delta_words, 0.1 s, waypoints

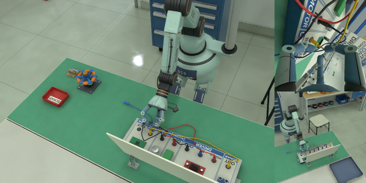R -37 1096 735, -39 52 -76, -30 -85 -43, 27, tips 0 -23 133, 18 10 133, -18 10 132. Base. Camera 1191, -7 75 66, 100 9 0

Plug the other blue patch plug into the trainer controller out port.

R right 10 up 12 away 18 tipaway 0 close 1t500502499i501501500m500500500 B500500500
